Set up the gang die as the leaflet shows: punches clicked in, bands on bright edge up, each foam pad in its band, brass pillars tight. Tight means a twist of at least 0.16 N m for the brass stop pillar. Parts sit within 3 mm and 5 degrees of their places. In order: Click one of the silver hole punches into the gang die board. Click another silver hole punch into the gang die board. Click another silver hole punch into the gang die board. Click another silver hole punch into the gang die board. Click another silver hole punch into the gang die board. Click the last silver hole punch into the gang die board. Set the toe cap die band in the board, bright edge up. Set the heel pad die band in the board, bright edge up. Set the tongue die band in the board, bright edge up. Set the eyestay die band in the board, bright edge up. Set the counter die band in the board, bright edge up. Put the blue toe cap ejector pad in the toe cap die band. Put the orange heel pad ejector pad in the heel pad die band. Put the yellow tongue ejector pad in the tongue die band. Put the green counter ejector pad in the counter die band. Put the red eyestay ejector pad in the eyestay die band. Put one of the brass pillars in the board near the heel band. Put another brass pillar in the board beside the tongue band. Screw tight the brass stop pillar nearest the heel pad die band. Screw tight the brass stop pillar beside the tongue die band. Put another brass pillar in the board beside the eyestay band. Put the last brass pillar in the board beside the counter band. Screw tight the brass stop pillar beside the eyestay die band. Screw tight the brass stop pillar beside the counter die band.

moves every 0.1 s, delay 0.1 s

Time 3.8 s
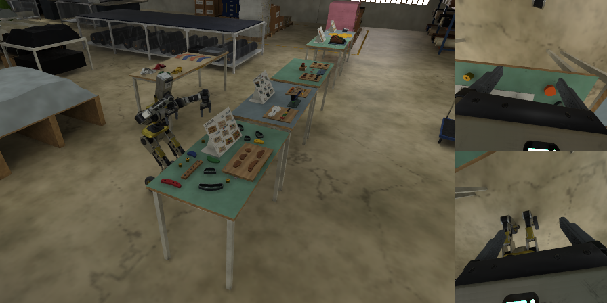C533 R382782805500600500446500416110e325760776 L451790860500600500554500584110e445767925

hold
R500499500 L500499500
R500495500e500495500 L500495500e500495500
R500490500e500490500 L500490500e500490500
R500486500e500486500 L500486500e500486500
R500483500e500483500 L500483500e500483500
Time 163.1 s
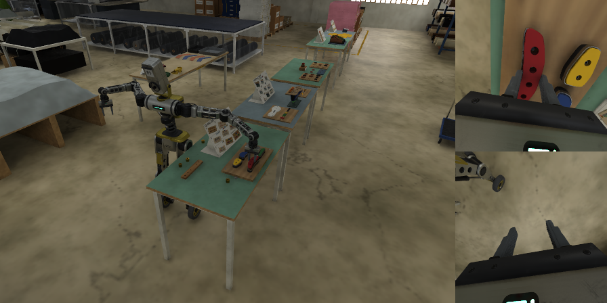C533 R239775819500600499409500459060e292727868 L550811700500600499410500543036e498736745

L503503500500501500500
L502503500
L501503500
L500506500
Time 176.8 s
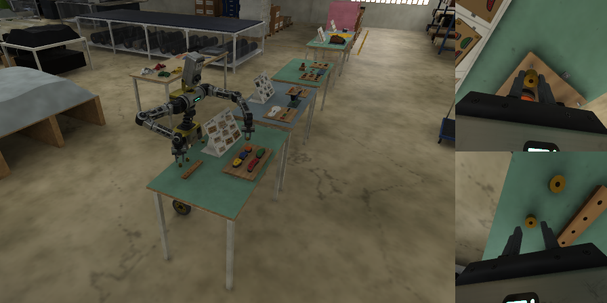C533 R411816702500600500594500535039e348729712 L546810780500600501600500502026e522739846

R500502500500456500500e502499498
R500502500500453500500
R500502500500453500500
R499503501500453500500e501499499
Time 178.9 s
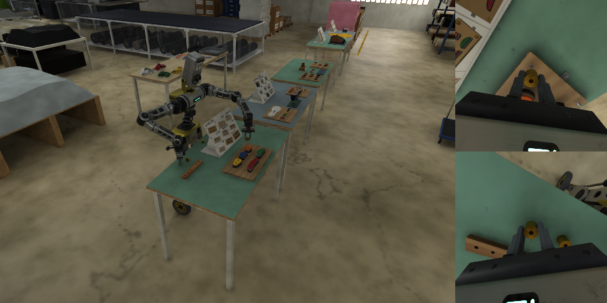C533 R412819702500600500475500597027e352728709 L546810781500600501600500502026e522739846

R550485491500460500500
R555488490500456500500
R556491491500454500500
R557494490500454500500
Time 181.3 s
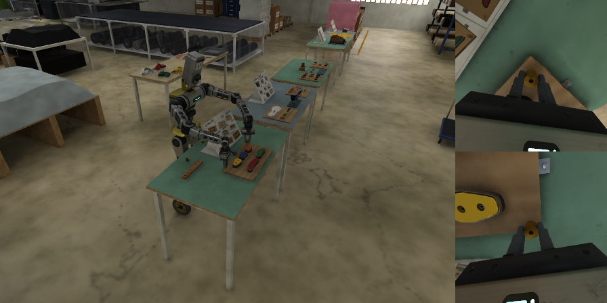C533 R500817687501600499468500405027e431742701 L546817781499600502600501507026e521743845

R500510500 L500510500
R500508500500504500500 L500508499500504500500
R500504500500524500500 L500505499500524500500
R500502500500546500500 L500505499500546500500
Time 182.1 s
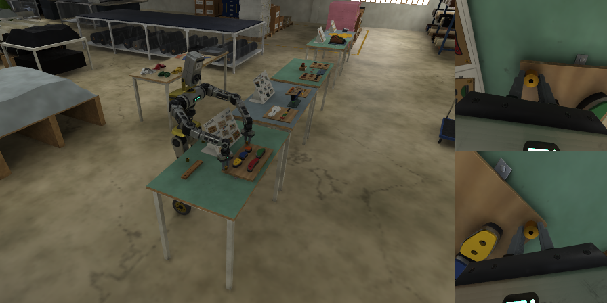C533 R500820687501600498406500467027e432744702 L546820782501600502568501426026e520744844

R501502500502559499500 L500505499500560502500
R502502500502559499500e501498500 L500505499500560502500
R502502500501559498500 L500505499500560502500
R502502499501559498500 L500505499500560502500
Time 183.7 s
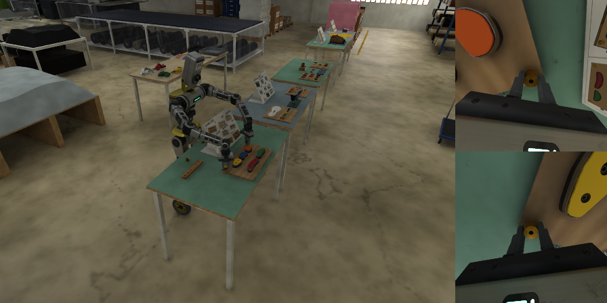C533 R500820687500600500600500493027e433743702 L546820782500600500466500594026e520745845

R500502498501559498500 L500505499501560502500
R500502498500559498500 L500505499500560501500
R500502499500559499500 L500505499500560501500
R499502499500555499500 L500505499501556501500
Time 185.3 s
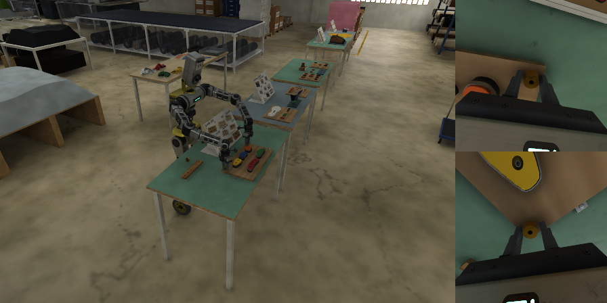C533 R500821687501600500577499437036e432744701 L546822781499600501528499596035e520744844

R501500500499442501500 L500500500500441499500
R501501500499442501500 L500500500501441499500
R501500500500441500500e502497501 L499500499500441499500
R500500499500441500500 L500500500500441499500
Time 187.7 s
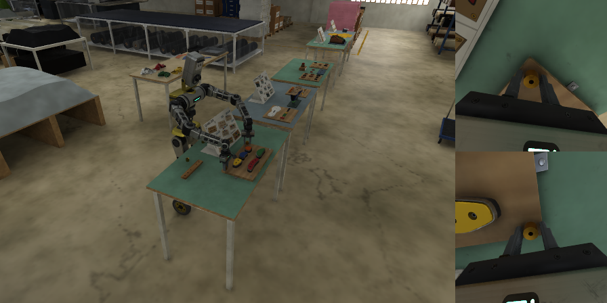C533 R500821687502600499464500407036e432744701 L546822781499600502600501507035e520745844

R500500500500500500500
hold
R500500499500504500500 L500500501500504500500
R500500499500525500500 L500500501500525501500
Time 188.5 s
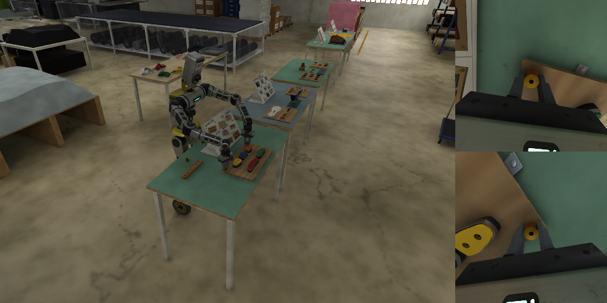C533 R500821687501600499413500451027e432744702 L546822781501600502581500442026e520745844

R500500500501559499500 L501500500500559502500
R501500500501559499500e500497500 L501500500500559502500
R501500500501559499500 L502500500500559502500
R501500500501559498500 L502500499501559502500
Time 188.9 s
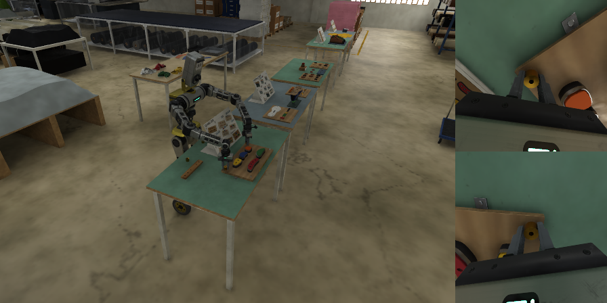C533 R500821687500600499407500536027e433744702 L546822782501600501506501400026e520745845

R501500500501559498500 L502500499501559502500
R501500500501559498500 L502500498500559501500
R502500499500559498500 L501500498500558501500
R502500499500559498500 L501500498500559501500
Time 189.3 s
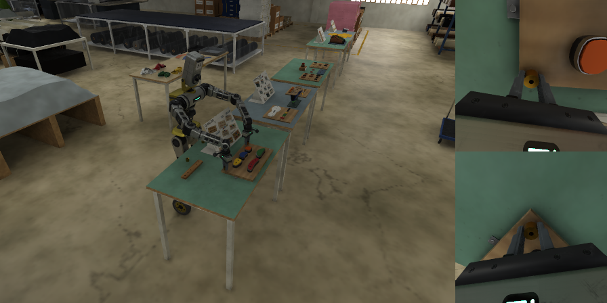C533 R500821687499600500469500595027e433744702 L546822782500600501427501432026e520745845

R502500499500559498500 L501500497500559501500
R502500499500559498500 L501500497500559501500
R502500498500559498500 L500500497500559502500
R502500498500559498500e499497498 L500500497500559502500
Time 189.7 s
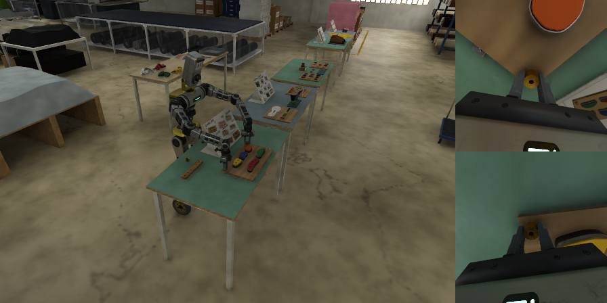C533 R500821688499600500554500584027e433744702 L546822782500600500401500514026e520745845

R502500498500559498500 L499500497500559502500
R502500498500559498500 L499500497500559502500
R501500498500559498500 L499500498500559502500
R501500498500559498500 L498500498501559502500
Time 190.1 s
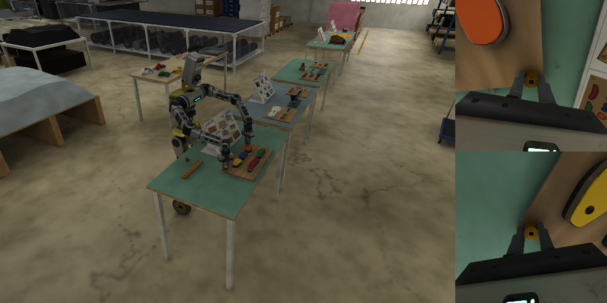C533 R500821688500600500599500512027e433744702 L547822782500600500448500585026e520745845

R501500497500559499500 L498500498501559502500
R501500497500560499500 L498500499501560502500
R500500497500560499500 L498500499501560502500
R500500498500559499500 L498500499501559502500
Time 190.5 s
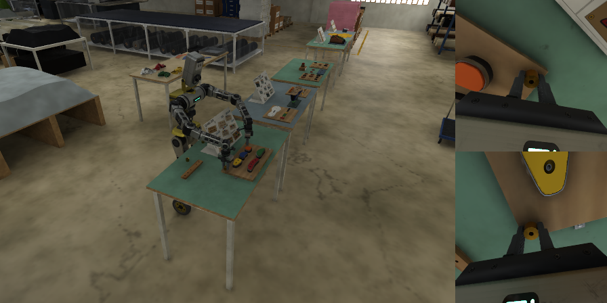C533 R500821688500600500564500423027e433744702 L547822781500600500544500590026e520745845

R500500498500555499500 L498500500502555502500
R500500498500535499500 L498500500502534502500
L499500500502512501500
R500500498499502499500
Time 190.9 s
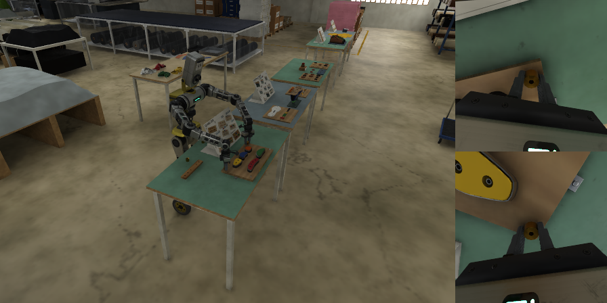C533 R500821687500600500516500401027e433744702 L546822781500600501583500556026e520745844

hold
L499500500501500501500
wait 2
R500500498499499499514 L499500500501500501515
R500500498499499499509 L499500500501500501509
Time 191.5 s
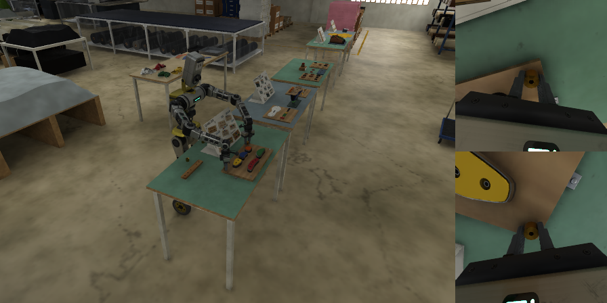C533 R500821687501600500516500401039e433744702 L546822781500600501583500556032e520745844

hold
L500500501
R500500501500496500500 L500500501501496500500
R500500501500476500500 L500500501501475500500
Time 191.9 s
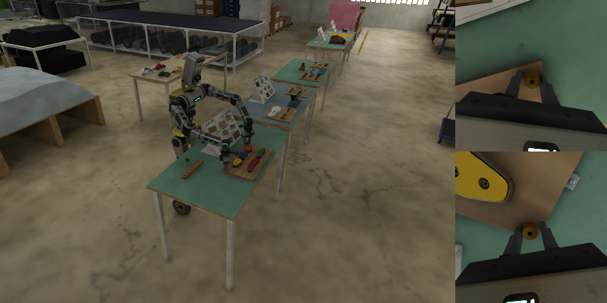C533 R500821687501600499518499402036e432744701 L546822781499600502582500557035e520745844

R500501500500454500500e501497500 L500500500500453499500
R499501500499443500500 L500500500500443499500e501497500
R500500500499441500500 L500500500500442500500
R500500500499441501500 L501499500500441499500
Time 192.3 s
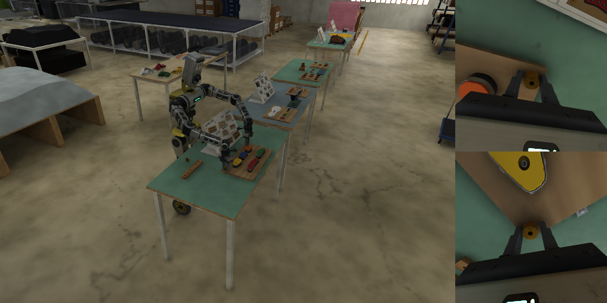C533 R500821687501600500582499443036e432743701 L546822781499600501518499598035e520745844

R500500500499441501500 L500500500500441499500
R500500500499441500500 L500500500500441499500
R500500500500441500500 L500500500500441500500
R500500500500441500500 L500500499500441500500
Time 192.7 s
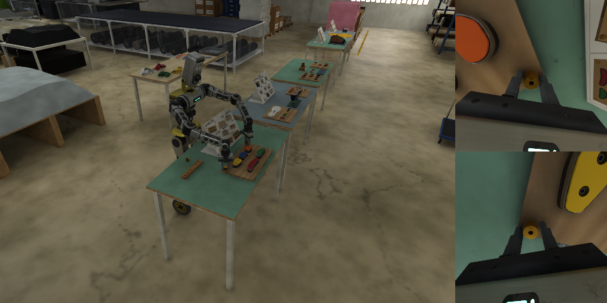C533 R500821687501600500596499527036e432744702 L546822781499600500435499576035e520745845

R500500500499442500500 L501500500501441499500
R500500500499442500500 L500500500501442499500
R500500500499441501500 L500500500500442499500
R500500500499441501500 L500500500500441499500
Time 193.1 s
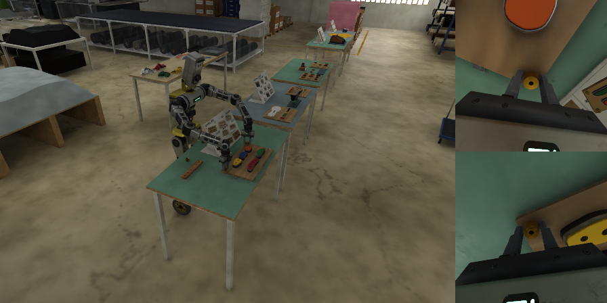C533 R500821687501600500540500592036e432744702 L546822781500600501400500499035e520745845

R500500500500441500500 L500500500500441499500
R500500500500441500500 L500500500500441499500
R500500500499441500500 L500500500500441500500
R500500500499441500500 L500500500501441500500e499498498
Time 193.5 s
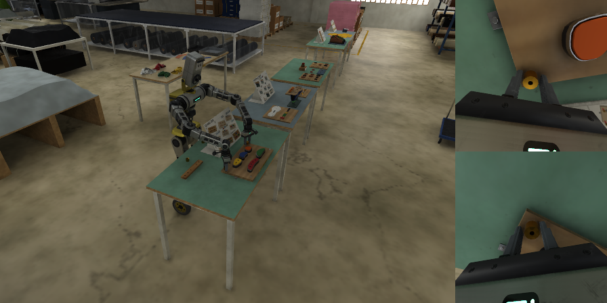C533 R500821687501600499455501589036e432744702 L546822781500600500438500421035e520745845

R500500500499441500500 L500500500501441499500
R500500500499441500500 L500500500501441499500
R500500500499441501500 L500500500500441499500
R500500500500442501500 L500500500500441499500
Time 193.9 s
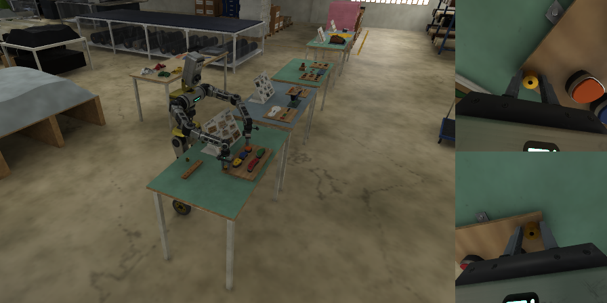C533 R500821687501600499402501521036e432744701 L546822781500600502522501402035e520745844

R500500500500442501500e502497500 L500500500500441499500
R500500500499441500500 L500500500501441500500
R501499500499441500500 L500500500501442500500
R500500500500441500500 L500500500500442499500e500497499
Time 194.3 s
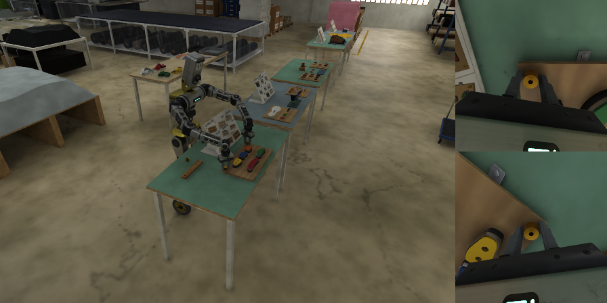C533 R500821687501600499421500438036e432744701 L546822781499600502589502455035e520746844

R500500500500445501500 L500500500500445499500
R500500500499466500500 L500500501500465500500
R500501500499488500465 L499501500500488500465
R500501500500498500500 L500500500
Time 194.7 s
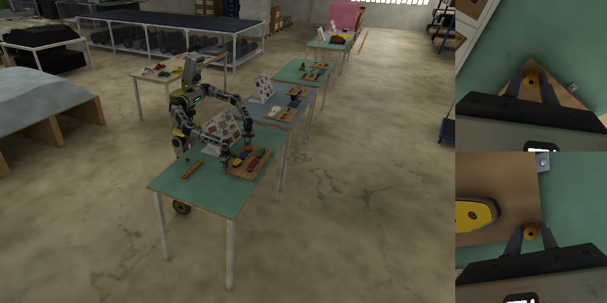C533 R500821687501600499463500407027e432744701 L546822781499600502600501506027e520745844

R499500499 L500499500500500500500
hold
R499500499500504500500 L500499500500504500500
R500500499500525500500 L500499500500525500500
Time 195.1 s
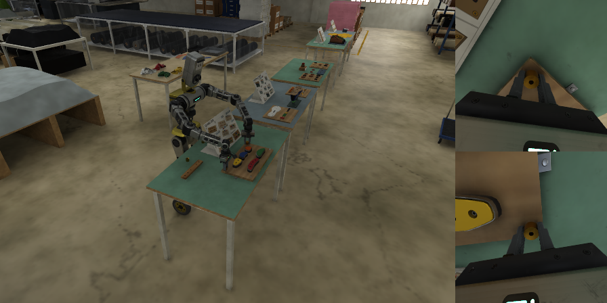C533 R500821687502600499462500408027e432744701 L546822781499600502600501504026e520745844

R500500499501547500500 L500499500500547500500
R500500499501557500500 L500500500500557501500
R500500500501560500500 L500500500500559501500
R500500500501560499500 L500500500500559501500
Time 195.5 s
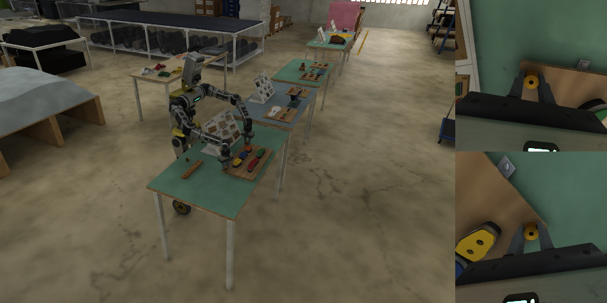C533 R500821687500600498408500461027e433744702 L546822781501600502574501432026e520745844

R500500500501559499500 L501500500500559501500
R500500500502559499500 L501500499500559502500
R501500500501559498500 L501500499500559502500
R501500500501559498500 L501499499500559502500
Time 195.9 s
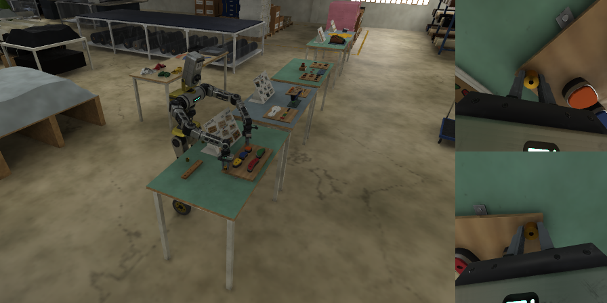C533 R500821687499600499412500547027e433744702 L546822782501600501494501400026e520745845

R501500500501559498500e499497498 L501499499501559502500
R502500500501559498500 L501499499501559501500
R502500500500559498500 L501499498500559501500
R502500499500559498500 L501499498500559501500
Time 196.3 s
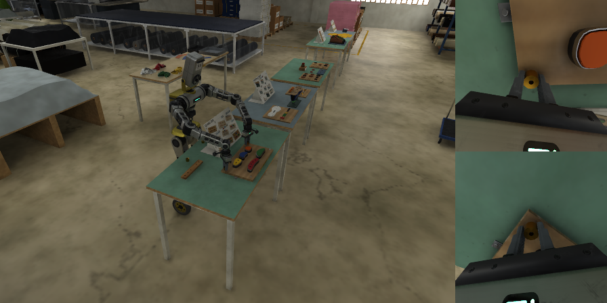C533 R499821687499600500481500598027e433744702 L546822782500600500419501441026e520745845

R502500499500559498500 L500499498500559501500
R502500499500559498500 L500499498500559501500
R502500498500559498500 L500500498500559502500
R502500498499559498500 L500500498501559502500
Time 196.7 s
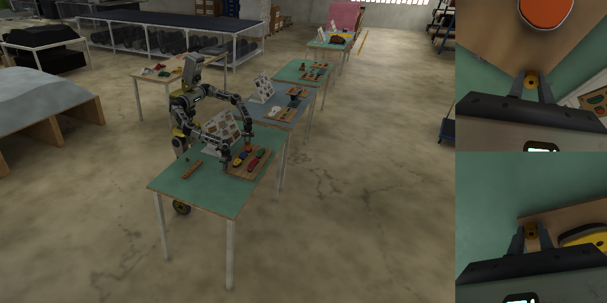C533 R500821688499600501564500577027e433744702 L546822782500600500403500526026e520745845

R502500498499559498500 L500500498500559502500
R502500498499559498500 L499499498500559502500
R502500497499559498500 L499499498500559502500
R501500497499559499500 L499500498501559502500
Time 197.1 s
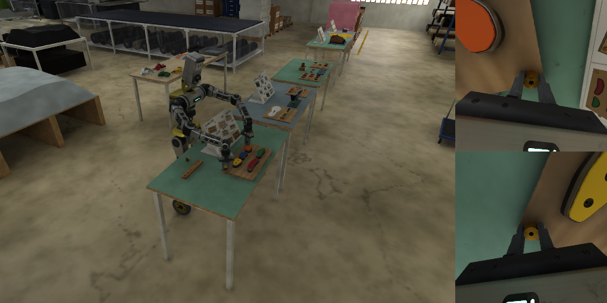C533 R500821688500600501600500499027e433745702 L546822782500600500459500591026e520746845

R501500497499559499500e499496500 L499500499501559502500
R501500497499559499500 L499500499501559502500
R500500497499559499500 L499500499501559502500
R500500497499559499500 L499499499501559502500
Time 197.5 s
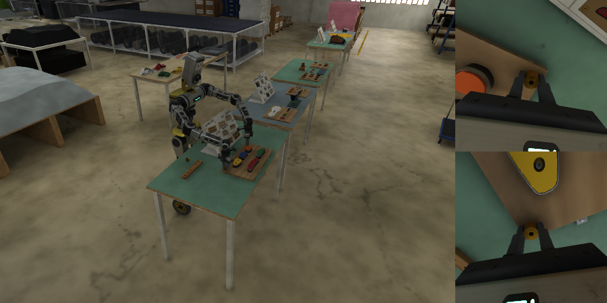C533 R500822688501600501563500422027e433744702 L546822782500600500544500590026e520745845

R500500498499555499500 L499499499501555502500
R500500498499535499500 L499499500501535501500
hold
hold
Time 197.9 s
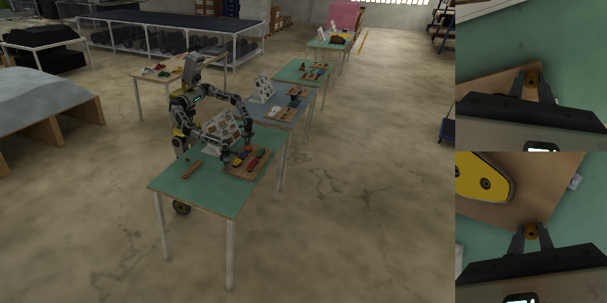C533 R500822687501600500515500401027e433744702 L546822781500600501583500555026e520745844

L499499500501500501500
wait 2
R499500498499500500515 L499499500501500501514
R499500498499500500509 L499499500501500501509
R500500500
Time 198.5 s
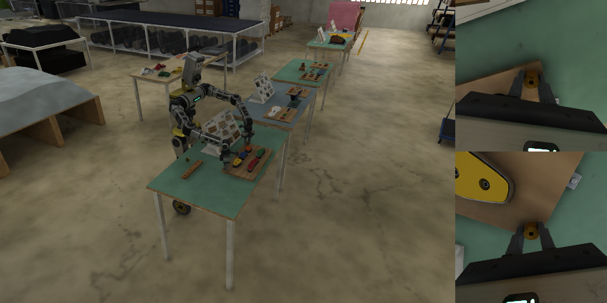C533 R500822687501600500515500401041e433744702 L546822781499600501584500555040e520745844

R501500501500500499500
R501500500500496499500 L500501500501496500500
R500500500500476500500 L500501500501477500500
R500500500499456500500 L500500500500456499500
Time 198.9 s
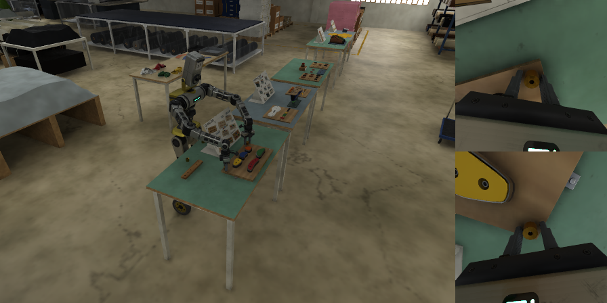C533 R500821687502600500522499402036e432744702 L546822781499600502580500560035e520745843

R500500501499446500500 L500500501500446499500
R500500500499444501500 L500500501500445499500
R500500500499444501500 L500500500500445500500
R500500500500444500500 L500500499500445500500e501497499
